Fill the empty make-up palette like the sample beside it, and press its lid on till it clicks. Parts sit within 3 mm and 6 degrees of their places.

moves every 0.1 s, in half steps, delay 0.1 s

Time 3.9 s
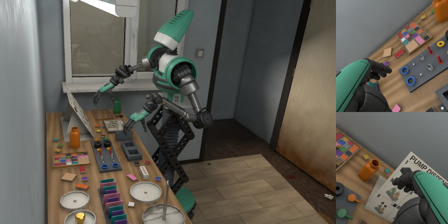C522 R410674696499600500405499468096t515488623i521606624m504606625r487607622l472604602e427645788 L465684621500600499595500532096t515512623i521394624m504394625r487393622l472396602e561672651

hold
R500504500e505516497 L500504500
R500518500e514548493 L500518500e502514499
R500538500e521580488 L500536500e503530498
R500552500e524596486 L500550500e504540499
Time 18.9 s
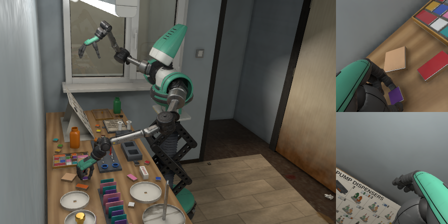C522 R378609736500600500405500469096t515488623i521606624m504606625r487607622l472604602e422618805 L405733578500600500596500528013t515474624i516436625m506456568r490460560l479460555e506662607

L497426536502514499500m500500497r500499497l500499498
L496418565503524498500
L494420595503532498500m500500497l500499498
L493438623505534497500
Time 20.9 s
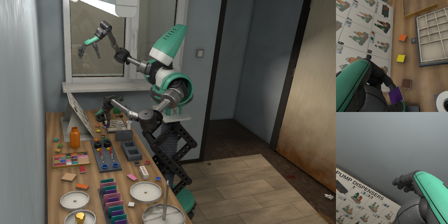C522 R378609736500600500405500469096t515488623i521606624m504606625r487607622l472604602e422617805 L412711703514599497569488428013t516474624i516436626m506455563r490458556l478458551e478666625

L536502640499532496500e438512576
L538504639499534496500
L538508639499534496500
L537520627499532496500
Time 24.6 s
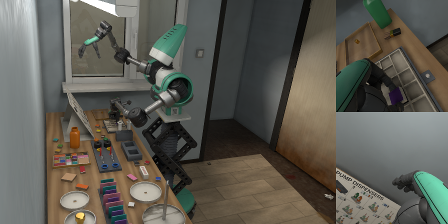C522 R378609736500600500405500469096t515488623i521606624m504606625r487607622l472604602e422617805 L422732751513599498535493406014t516476624i516437626m506455563r490458556l478458551e466678657

Lt500501500i500498500
L500498500t500502500i500498500
L500492500t500502500i500497500e495492496
L502478499t500508500i500490500m500501504r500500503l500501503
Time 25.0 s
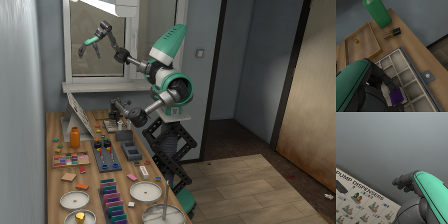C522 R378609736500600500405500469096t515488623i521606624m504606625r487607622l472604602e422618805 L422732751513599498535493406018t516478624i516434626m506455563r490458556l478458551e465678657

L503462493t499509500i499487500m500502507r500501504
L511440473500496500500t499506500m500502507r500502507l501502506
L520424451500492500500t499502500m500500506l501501503
L530412427500488500500m500499504r500500504l501502503
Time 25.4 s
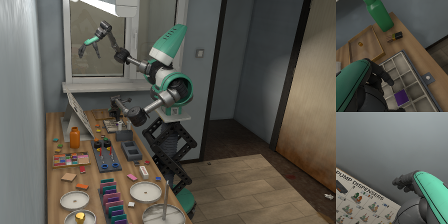C522 R378609736500600500405500469096t515488623i521606624m504606625r487607622l472604602e422618805 L424723748513599498536494407031t515486624i515422626m506457570r490459562l478460555e465675650

L538408409500488500500m500499503r500500502l501501503
L543410399500486500500r500500502
L544414393500486500500m500500501r500500502e551460401
L543420389500484500500l500500501
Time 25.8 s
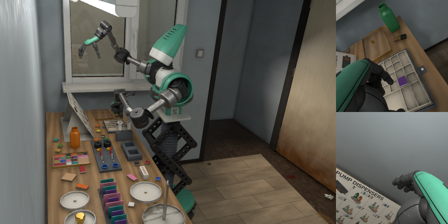C522 R378609736500600500405500469096t515488623i521606624m504606625r487607622l472604602e422618805 L431705730512599500545495411032t515486624i515421626m506456574r490460565l479461559e473669631

L546428385501484497500
L548438381501484497500
L549448376501484497500
L548462371501484497500
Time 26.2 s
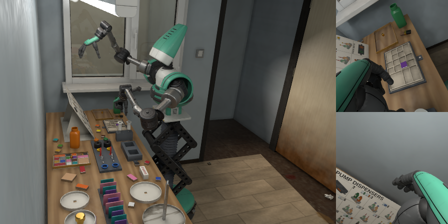C522 R378609736500600500405500469096t515488623i521606624m504606625r487607622l472604602e422617805 L440691707511599502554496416032t515486624i515421626m506456574r490460566l479461559e491660612

L552474369501484497500
L551488367501484497500
L551500367501484497500
L552518369502482496500
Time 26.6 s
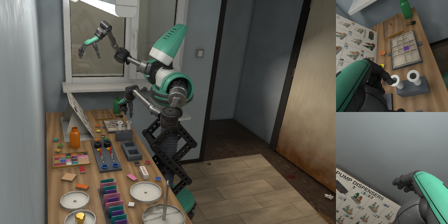C522 R378609736500600500405500469096t515488623i521606624m504606625r487607622l472604602e422617805 L449687681511599504563496423032t515486624i515421626m506456574r490460566l479461559e522648601

L555532374502482499500
L558546382501480502500e635394532
L561558389498478504500
L566570400497476507500
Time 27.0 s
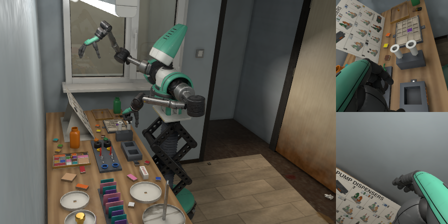C522 R378609736500600500405500469096t515488623i521606624m504606625r487607622l472604602e422618805 L460694656510599507573497432032t515486624i515421626m506456574r490460566l479461559e550627606

L572580410496476508500
L575590421493476507500
L573594429491476508500
L563592443493478507500
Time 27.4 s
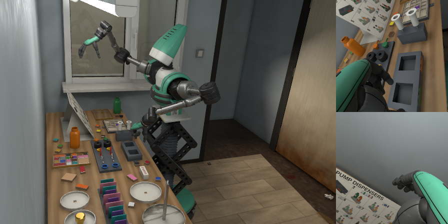C522 R378609736500600500405500469096t515488623i521606624m504606625r487607622l472604602e422618805 L474711639504600504583499445032t515486624i515421626m506456574r490460566l479461559e561617614

L552582455493482504500
L536568471495488503500
L524552482497494502500
L512534492
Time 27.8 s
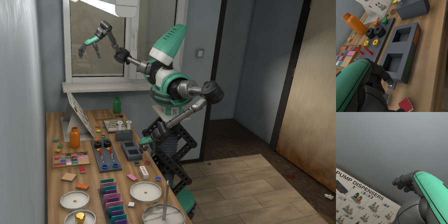C522 R378609736500600500405500469096t515488623i521606624m504606625r487607622l472604602e422618805 L483726630500600501589501455032t515486624i515421626m506456574r490460566l479461559e563620614

L503522498497498499500
hold
L500504500500500500500
L500498500
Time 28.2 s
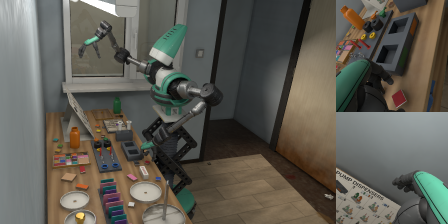C522 R378609736500600500405500469096t515488623i521606624m504606625r487607622l472604602e422618805 L484730629500600500590500456032t515486624i515421626m506456574r490460566l479461559e561621613

hold
hold
hold
L499512498499494498500t500497500i500504500
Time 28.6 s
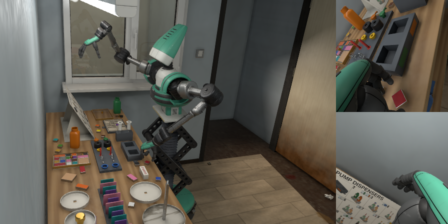C522 R378609736500600500405500469096t515488623i521606624m504606625r487607622l472604602e422618805 L484730629500600501589500455032t515486624i515421626m506456574r490460566l479461559e562621613

L498522497499490498500t500495500i500506500
L498526497500490500500t500495500i500506500
L498520497498492501500t500495500i500506500
L500514500t500496500i500506500
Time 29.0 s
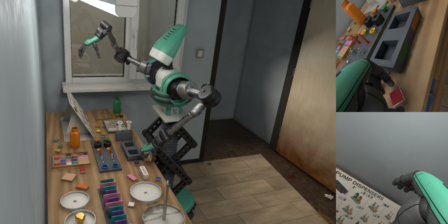C522 R378609736500600500405500469096t515488623i521606624m504606625r487607622l472604602e422618805 L484735629500600500592500461023t515481624i515428626m506456574r490460566l479461559e558622611

Lt500496500i500506500
L500502500t500496500i500507500
Lt500495500i500507500
Lt500495500i501507500
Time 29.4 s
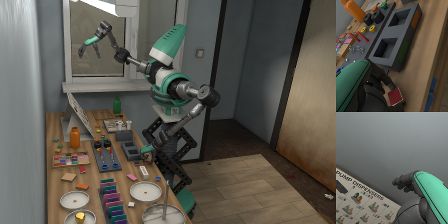C522 R378609736500600500405500469096t515488623i521606624m504606625r487607622l472604602e422618805 L484736629500600500592500461015t515476625i515435626m506456574r490460566l479461559e557623610

Lt500499500i500503499
Lt500495499i501507498m500500499r500500499
Lt500490497i501511496m500500497r500500497l501499498
Lt501487496i502512496
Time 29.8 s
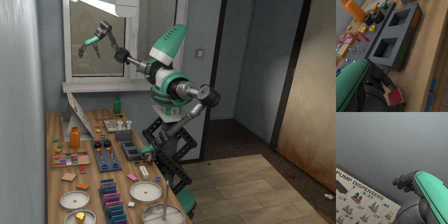C522 R378609736500600500405500469096t515488623i521606624m504606625r487607622l472604602e422618805 L484736629500600500592500461014t515476625i515437626m506456573r490459565l479461559e558623610

Lt501487497m500500497r500500497l501499497
Lt501486497i502512497m500500497r500500497
Lt501487498m500500497l500500498
Lm500500497r500500497l500500498
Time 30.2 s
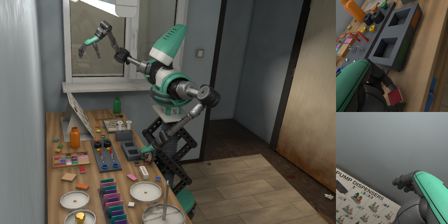C522 R378609736500600500405500469096t515488623i521606624m504606625r487607622l472604602e422618805 L484736629500600500592500461013t515475624i515437626m507456569r490459561l479460556e557623610

L500490500
L497472502m500500497r500499497l500499498
L486448507500502500500
L466428518501508497500m500500497r500499497l500499498
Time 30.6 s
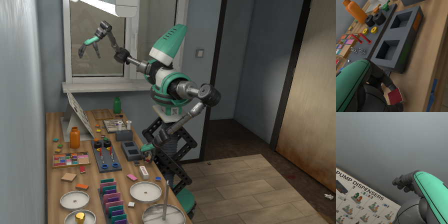C522 R378609736500600500405500469096t515488623i521606624m504606625r487607622l472604602e422618805 L483731629500600500592500461013t515475625i515437626m507456566r490459558l478459553e558619611

L439422534501512497500
L409428551501516494500m500499498r500499498l500499498e458500477
L390444566501518494500
L379458571501516497500
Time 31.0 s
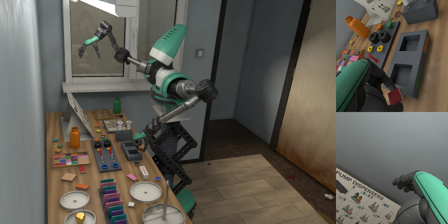C522 R378609736499600500405500469096t515488623i521606624m504606625r487607622l472604602e422618805 L467717639503600500587497451014t515475625i515437626m507455563r490458556l478458551e551619608

L378472577501516497500
L378480580501516497500
L382486586501518497500
L388492595499518498500e366644513
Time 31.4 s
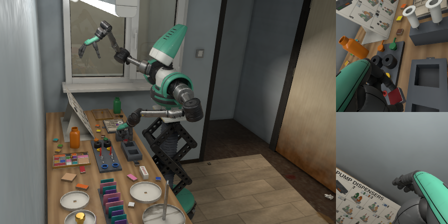C522 R378609736499600500405500469096t515488623i521606624m504606625r487607622l472604602e422618805 L443712655506600500581495442014t515475625i515437626m507455563r490458556l478458551e532648602

L393498603499518498500e354618533
L399498611499520498500
L412500620501520497500
L423498626501520497500
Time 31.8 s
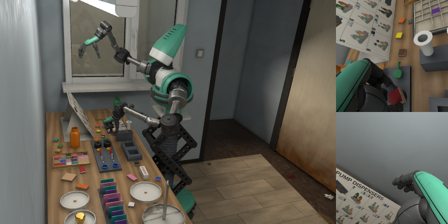C522 R378609736499600500405500469096t515488623i521606624m504606625r487607622l472604602e422618805 L423712676508600499573493432014t515475625i515437626m507455563r490458556l478458551e504669611

L435500633498520497500
L446498638498520497500
L459498643499520498500
L472498644499518498500
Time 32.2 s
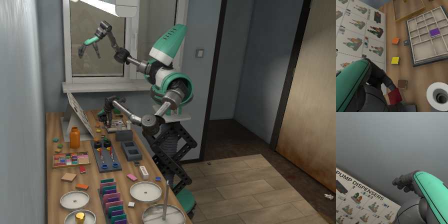C522 R378609736499600500405500469096t515488623i521606624m504606625r487607622l472604602e422617805 L412712703512599496563490423014t515475625i515437626m507455563r490458556l478458551e480675628

L483500647499518498500e420500597
L493500647501518497500e430496600
L500500647501518497500e439494603
L507502647501518497500t502487497m500500499r500499500
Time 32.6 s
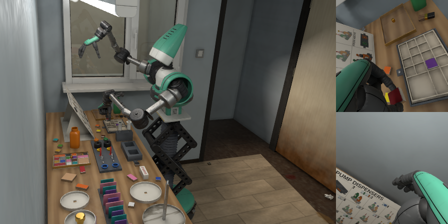C522 R378609736500600500405500469096t515488623i521606624m504606625r487607622l472604602e422618805 L410712732514599494553487416014t515475625i515437626m507455563r490458556l478458551e466674649

L513510648499516498500e454480608
L516518646500516500500e453454602
L517532633502516499500e458440596
L514542611501514497500e473448588
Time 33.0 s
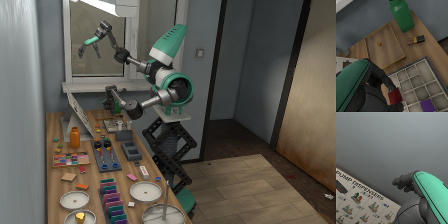C522 R378609736500600500405500469096t515488623i521606624m504606625r487607622l472604602e422617805 L413715761515599491542485410014t516475625i515437626m507455562r490457556l478458551e456667670

L511548582501510497500e491476576
L507550550502508499500e504502555
L505542525
L501530509503502501500
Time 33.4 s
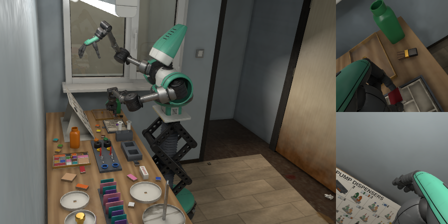C522 R378609736500600500405500469096t515488623i521606624m504606625r487607622l472604602e422617805 L414725773516598490536484408014t516475625i515437626m507455562r490457556l478458551e456664683

L502518503
hold
hold
hold
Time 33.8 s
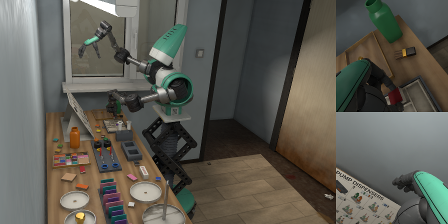C522 R378609736500600500405500469096t515488623i521606624m504606625r487607622l472604602e422618805 L415727774515598490536485408014t516475625i515437626m507455562r490457556l478458551e457666684

L503504501500504500500
L504508502500506500500
L504512502
L503514501500502500500
L502514499
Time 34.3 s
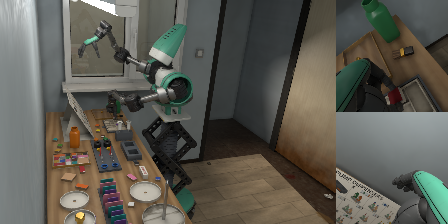C522 R378609736500600500405500469096t515488623i521606624m504606625r487607622l472604602e422618805 L415729774515598490534485407014t516475625i515437626m507455562r490457556l478458551e457666685

L500512500
L498508501
hold
L497502502
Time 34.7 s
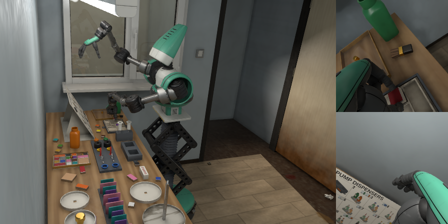C522 R378609736500600500405500469096t515488623i521606624m504606625r487607622l472604602e422618805 L415731774515598490533485407014t516475625i515437626m507455562r490457556l478458551e458667685

L494500502
L496500501504500502500
L497500499509500503500
L501502497513498505500
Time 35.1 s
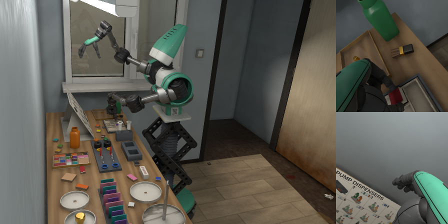C522 R378609736499600500405500469096t515488623i521606624m504606625r487607622l472604602e422618805 L414731774514599491533487407014t517476625i516438626m507455562r490457556l478458551e458668685

L502502496516498506500
hold
hold
L500500500
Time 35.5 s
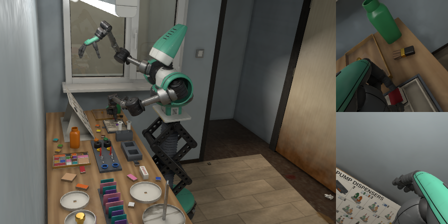C522 R378609736500600500405500469096t515488623i521606624m504606625r487607622l472604602e422618805 L415732774511599499534495406014t516476625i516438626m507455562r490457556l478458551e459670680

hold
hold
Lt500493499i501505499
L500502500t500501500i500501500
Li500499500
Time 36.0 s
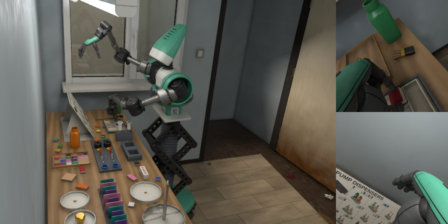C522 R378609736500600500405500469096t515488623i521606624m504606625r487607622l472604602e422618805 L415732774511599499534495406015t516476625i516437626m507455562r490457556l478458551e459670680

Lt500501500i500499500
L500498500t500502500i500498500
L499494498t500502500i500497500
L496482493t499507499i499489499m500501504r500502503l500501503
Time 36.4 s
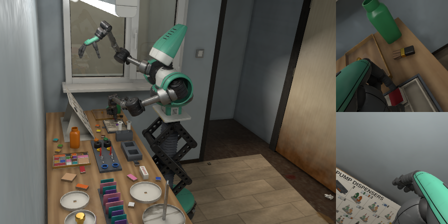C522 R378609736500600500405500469096t515488623i521606624m504606625r487607622l472604602e422618805 L415732774511599499534495406018t516479625i516436626m507455562r490457556l478458551e459670680

L486472483501502502500t499510499i499486499m500501506r500503504
L468470464498512511500t499507500m500500507r500500505l501502506
L449476442496524522500t500501500m500500506r500501503l500501503
L434484424497536531500m499500505l500500503
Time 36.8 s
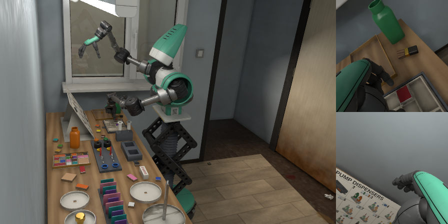C522 R378609736500600500405500469096t515488623i521606624m504606625r487607622l472604602e422618805 L410727769506600498530496405033t515487624i515422625m507456569r490459561l478460555e457668675

L425494413500540536500t500498500m499501504r500500502l500500502e495490450
L428502414502538535500r500500502
L438510426501534531500r500500502
L453514445501526523500r500500502l501500501e503500479
